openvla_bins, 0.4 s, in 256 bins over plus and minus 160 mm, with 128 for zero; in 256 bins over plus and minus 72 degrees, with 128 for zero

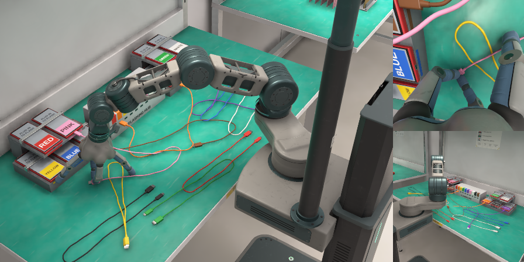R -313 143 1661, -17 79 59, 31 61 -73, 0, tips 0 -9 156, 116 0 144, 0 7 157, -110 0 149. Base. Camera 1201, 0 -77 -64

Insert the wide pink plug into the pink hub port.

127 112 115 128 128 128 0 128 128 128 127 128 129 128 128 128 133 128 131 128 128 128
